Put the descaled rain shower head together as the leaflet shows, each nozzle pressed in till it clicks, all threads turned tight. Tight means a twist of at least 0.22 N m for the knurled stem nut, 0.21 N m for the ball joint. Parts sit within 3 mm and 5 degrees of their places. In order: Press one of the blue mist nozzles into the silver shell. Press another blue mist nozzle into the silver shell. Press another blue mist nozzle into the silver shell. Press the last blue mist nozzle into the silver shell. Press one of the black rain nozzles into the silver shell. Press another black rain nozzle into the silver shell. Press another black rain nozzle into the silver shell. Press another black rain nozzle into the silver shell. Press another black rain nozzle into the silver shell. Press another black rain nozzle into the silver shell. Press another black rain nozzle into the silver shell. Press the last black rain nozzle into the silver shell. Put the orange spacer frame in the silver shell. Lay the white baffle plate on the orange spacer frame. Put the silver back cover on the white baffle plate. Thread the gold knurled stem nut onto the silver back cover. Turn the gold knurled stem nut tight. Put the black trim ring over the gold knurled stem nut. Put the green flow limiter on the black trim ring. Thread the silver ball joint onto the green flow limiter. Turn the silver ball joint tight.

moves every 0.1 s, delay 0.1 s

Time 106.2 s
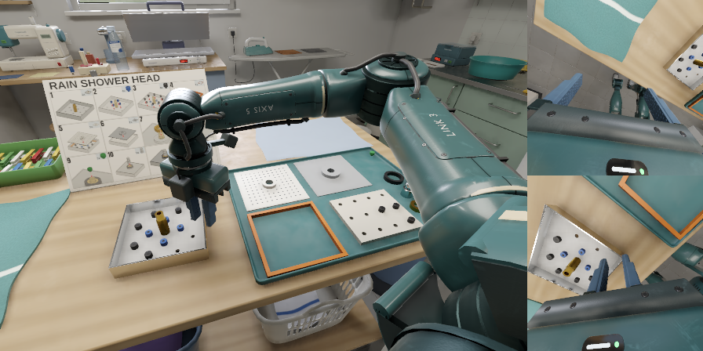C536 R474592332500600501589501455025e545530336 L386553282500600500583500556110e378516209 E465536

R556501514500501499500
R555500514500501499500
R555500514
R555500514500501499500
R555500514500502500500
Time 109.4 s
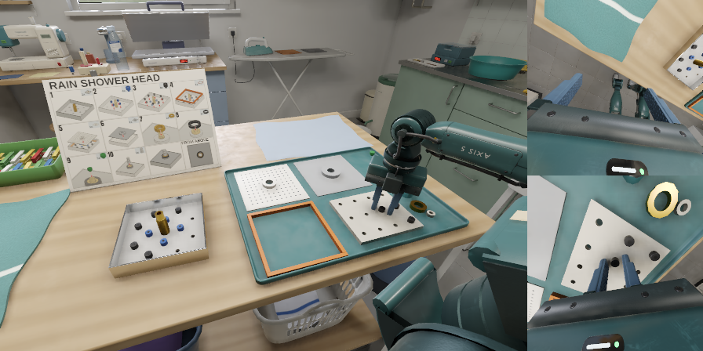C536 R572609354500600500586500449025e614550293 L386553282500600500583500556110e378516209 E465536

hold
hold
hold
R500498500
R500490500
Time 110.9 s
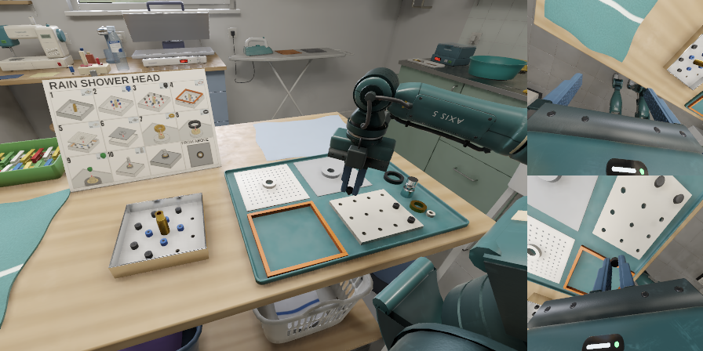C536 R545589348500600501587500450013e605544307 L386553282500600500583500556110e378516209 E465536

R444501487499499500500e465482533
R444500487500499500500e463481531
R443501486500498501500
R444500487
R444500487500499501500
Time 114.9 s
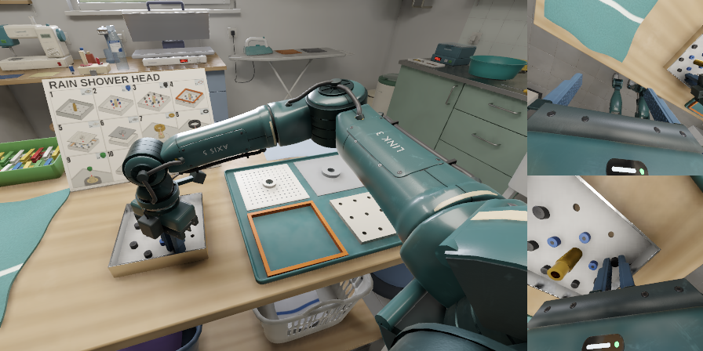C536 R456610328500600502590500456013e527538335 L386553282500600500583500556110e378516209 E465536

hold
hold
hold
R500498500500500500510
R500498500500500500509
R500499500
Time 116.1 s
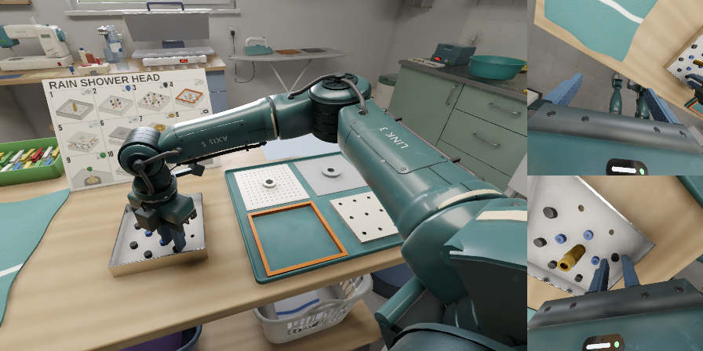C536 R456604328500600501590500456025e529535335 L386553282500600500583500556110e378516209 E465536

R543475511500501500500
R553488514
R558496515500501499500
R558499515500502499500
R558501514e557504489
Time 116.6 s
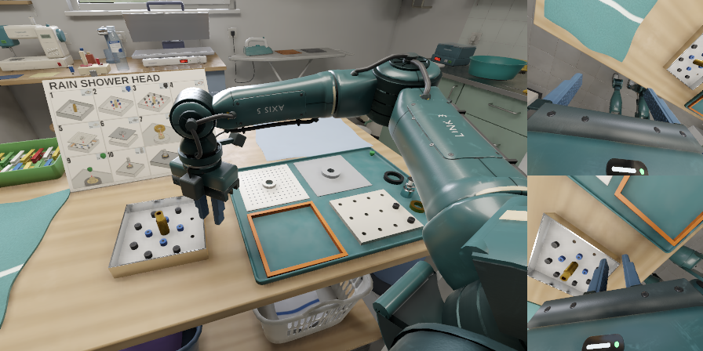C536 R478592334500600502589501455025e552531336 L386553282500600500583500556110e378516209 E465536

R558501515e555506485
R558500515500501499500e554508481
R558500514e552510477
R558500514500502499500
R558499515
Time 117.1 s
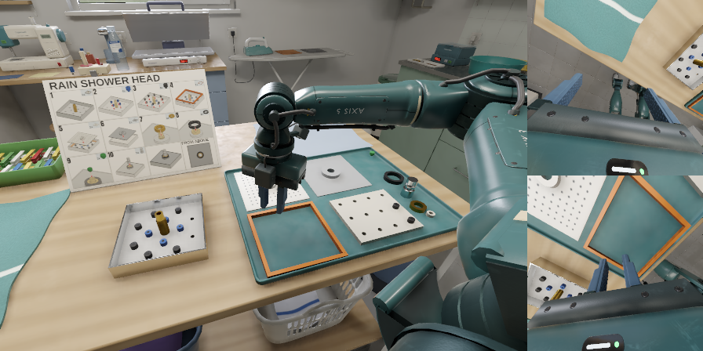C536 R508592340500600501588501453025e581534327 L386553282500600500583500556110e378516209 E465536

R557499514
R558500514500501499500
R558500514500502499500
R558500515
R558499514500501500500
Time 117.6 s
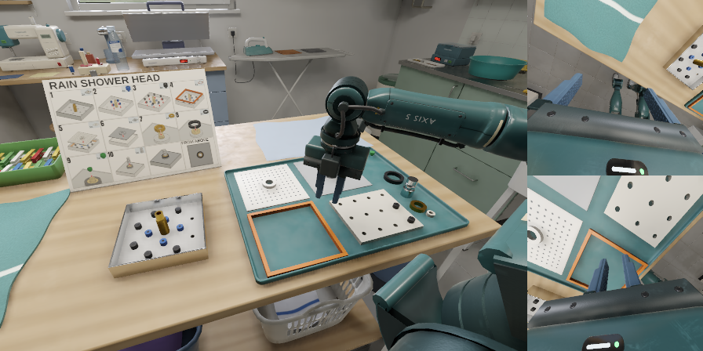C536 R538592347500600501587500451025e603543310 L386553282500600500583500556110e378516209 E465536

R558499514499501500500
R558499514
R556502514500502499500e512512477
R553507513e510511480
R544514510e506509486
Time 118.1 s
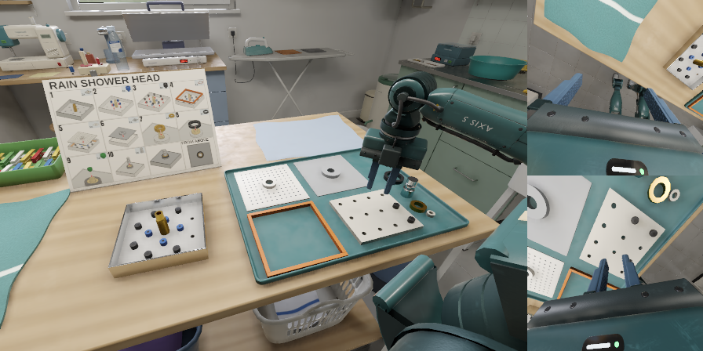C536 R568592354499600500586500450025e612549296 L386553282500600500583500556110e378516209 E465536

R531521507
R517522505
R508518503
R502510501
R500504500
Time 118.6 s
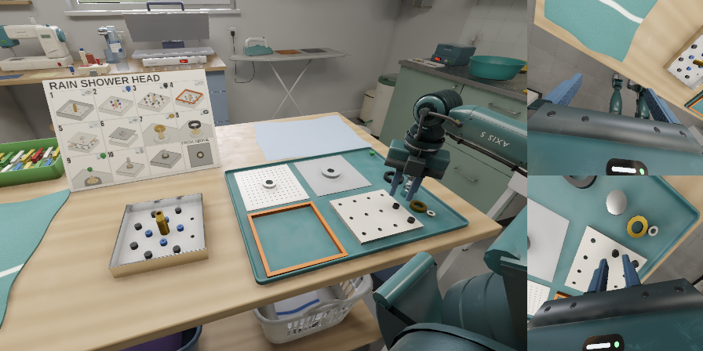C536 R582602357500600500586500449025e615551291 L386553282500600500583500556110e378516209 E465536

hold
hold
R500500500
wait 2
R500509500
R500517500
R500518500
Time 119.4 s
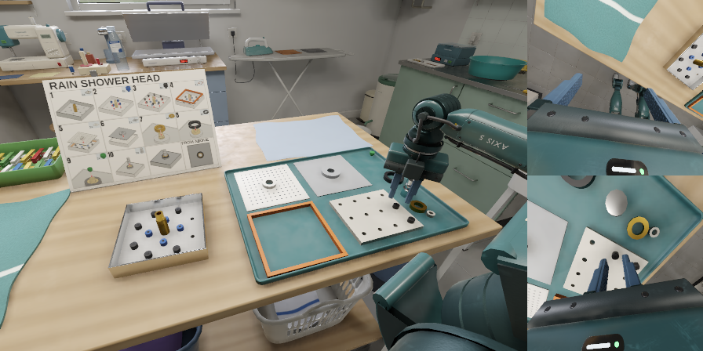C536 R582604358500600500586500449025e615551291 L386553282500600500583500556110e378516209 E465536

R500513500
R500507500
hold
hold
R500500500500500500475
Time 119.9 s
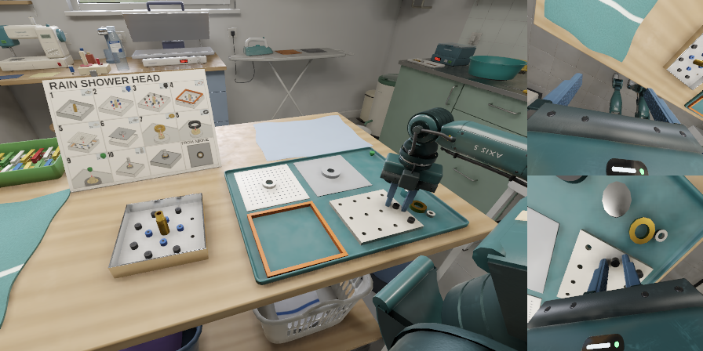C536 R582610357500600500586500449025e615551291 L386553282500600500583500556110e378516209 E465536

hold
hold
hold
R500498500
R500489499
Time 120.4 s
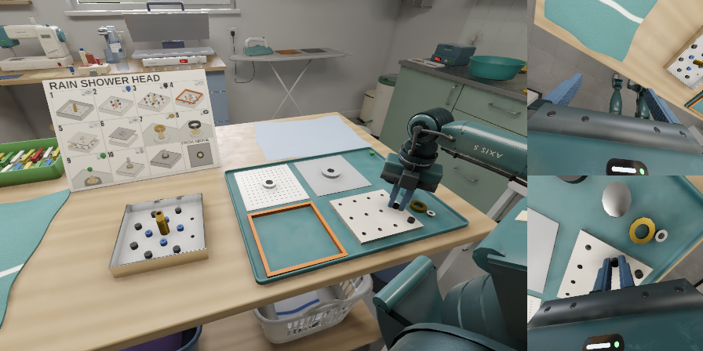C536 R582610357500600500586500449013e615551291 L386553282500600500583500556110e378516209 E465536

R499478499
R493464499
R484457498
R469463495500501500500e493497515
R455475492e490496520
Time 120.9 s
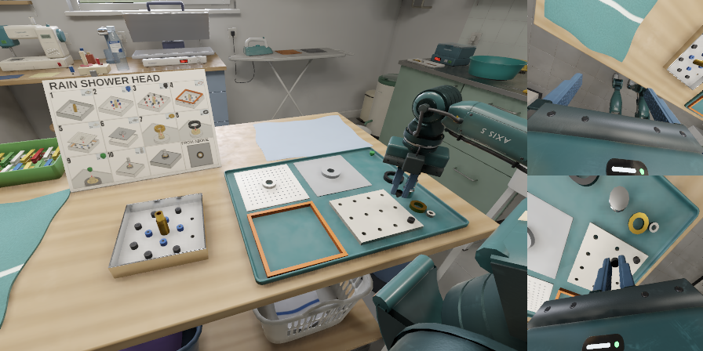C536 R580596357500600501586500449013e614550292 L386553282500600500583500556110e378516209 E465536

R446488491500501500500
R443496491500501500500
R442500491
R442501490500501501500
R442501490500502501500
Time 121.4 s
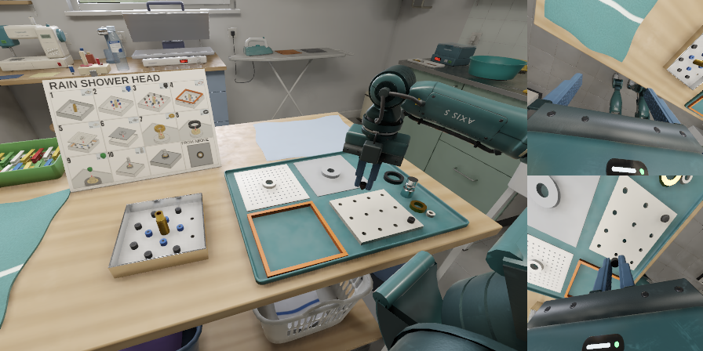C536 R553589353501600501585500447013e608545304 L386553282500600500583500556110e378516209 E465536

R441501490
R442501490
R443500490500501501500e464484530
R442500490e460482529
R442500491500501501500e456483527
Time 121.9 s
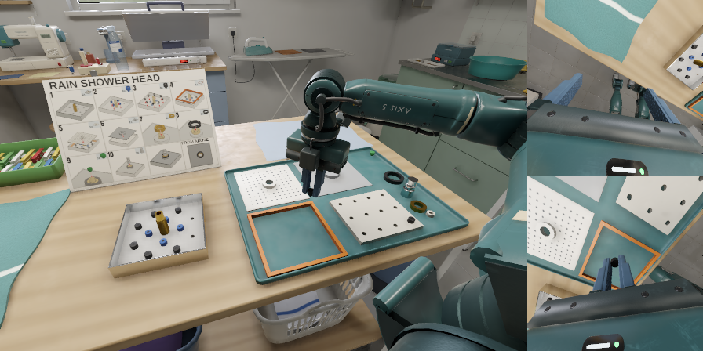C536 R524590348501600501584500445013e592538320 L386553282500600500583500556110e378516209 E465536

R442501490500501500500
R442500490500502500500
R442500489
R442501489500501501500
R443501490e446493510
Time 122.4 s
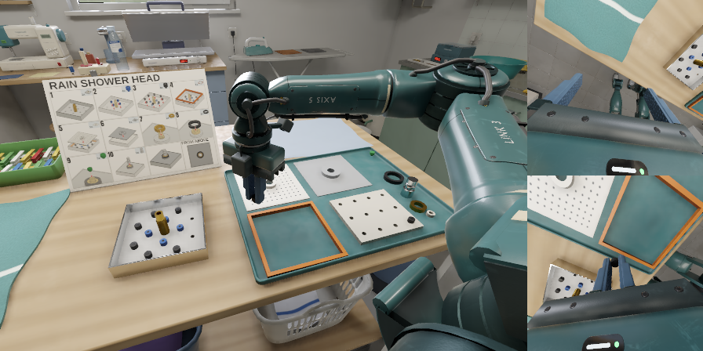C536 R494590343501600501582499443013e566531333 L386553282500600500583500556110e378516209 E465536

R444503490500501501500e446494506
R448510491
R454520492500501501500
R469527495
R484529497
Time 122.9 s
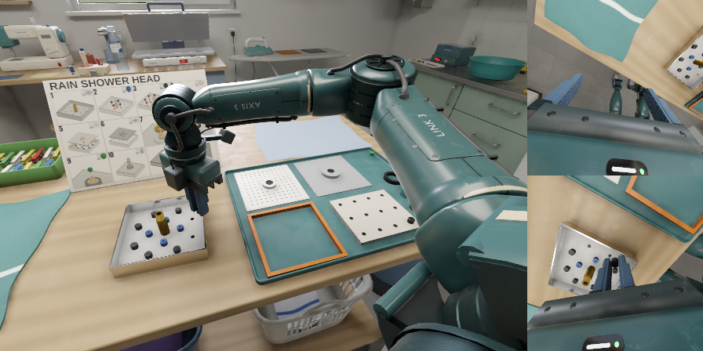C536 R466594339501600501581500442013e539531336 L386554282500600500583500556110e378516209 E465536

R494523499
R498515500
R500507500
hold
hold
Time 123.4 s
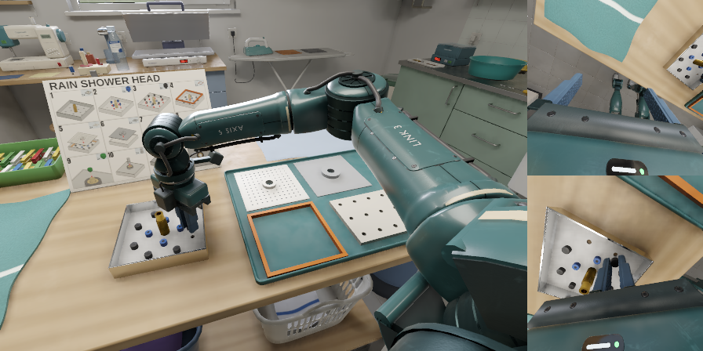C536 R462604338500600501581500442013e534536336 L386553282500600500583500556110e378516209 E465536

hold
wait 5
R500506500
R500512499
R500514499
R500513499
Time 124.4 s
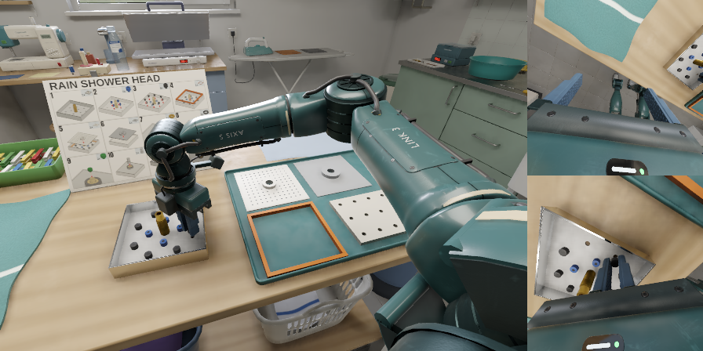C536 R462607338500600501581500442013e534537336 L386553282500600500583500556110e378516209 E465536

R500511500
R500511500
R501512500
R501513500
R501510500
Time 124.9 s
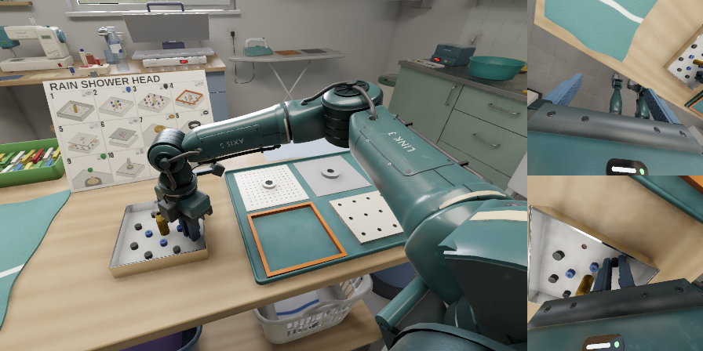C536 R462611338500600502581501442013e533539337 L386553282500600500583500556110e378517210 E465536

hold
R500504500
R500499500
R500498500
hold
hold
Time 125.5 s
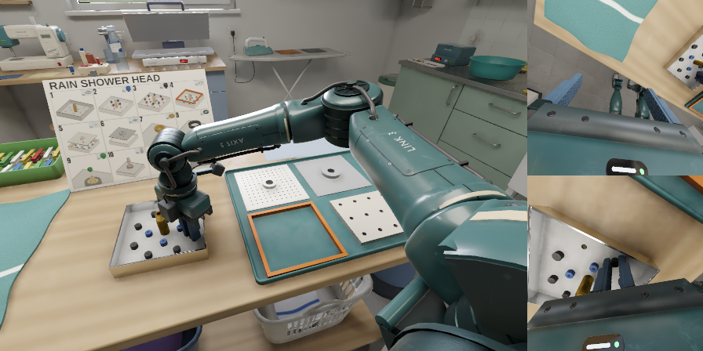C536 R462610338501600501581500442013e534539336 L386554282500600500583500556110e378516209 E465536

hold
hold
R500498500500500500510
R500498500500500500509
hold
hold
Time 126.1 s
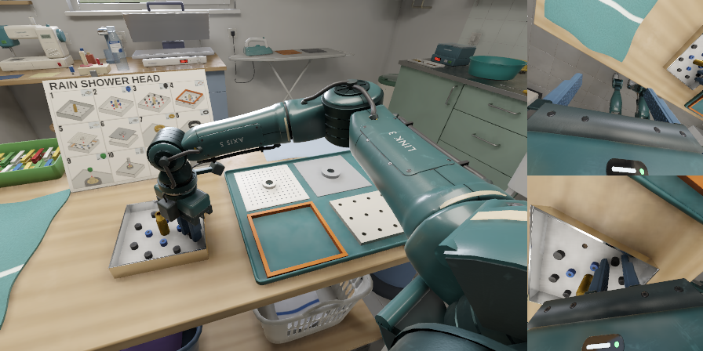C536 R462610338500600501581500442022e533539337 L386553282500600500583500556110e378516209 E465536

R500495500
R500485500
R505473500500500500503
R514462501e516479499
R527463502
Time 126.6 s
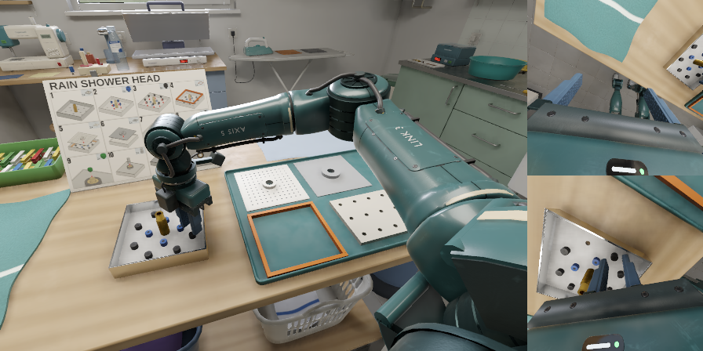C536 R463602338500600501581500442025e535536336 L386554282500600500583500556110e378516209 E465536

R542473504500499500500
R552487505
R556495505500499499500
R558499505500499499500
R558500505
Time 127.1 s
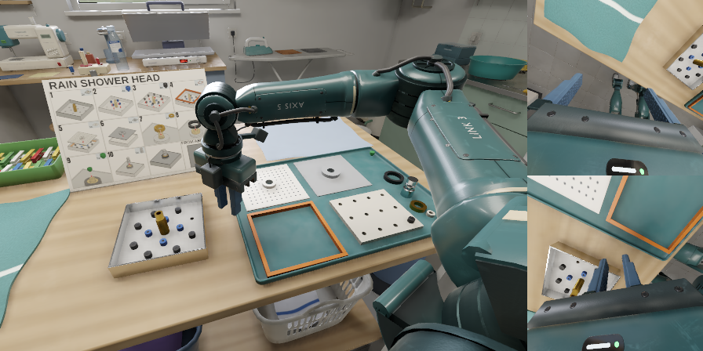C536 R487592339500600501582501443025e557531335 L386553282500600500583500556110e378516209 E465536

R558500505500499500500e555506481
R558500504500499499500
R557500504500499499500
R558500505500499499500
R558500505
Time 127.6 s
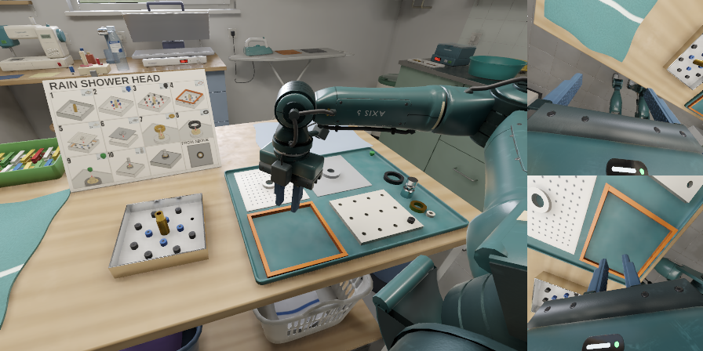C536 R516592341500600501583501444025e586536325 L386553282500600500583500556110e378516209 E465536

R557500504499499499500
R558500504499499499500
R558500504500499499500
R557499505500499499500
R557499504500499499500e522520462
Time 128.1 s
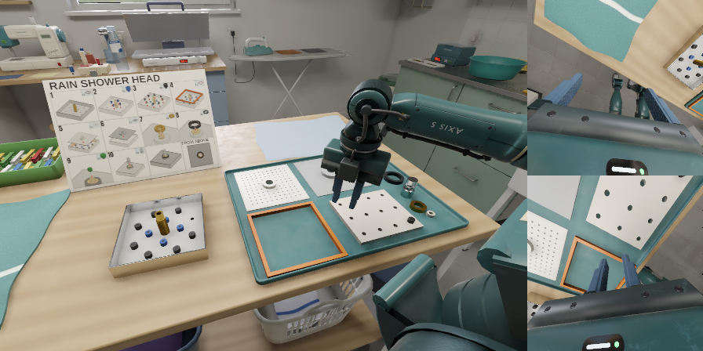C536 R546592343500600501584501446025e607545305 L386553282500600500583500556110e378516209 E465536

R558499504500499500500e518519464
R558500504500499500500e515517465
R556503504499499499500
R551508504500498499500e510503472
R543515503
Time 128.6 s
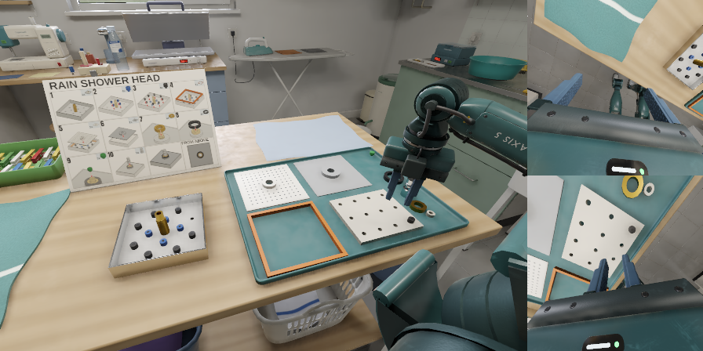C536 R575593345499600500585501448025e616554286 L386553282500600500583500556110e378516209 E465536

R530521502
R516521502
R507517501
R502510500
R500505500
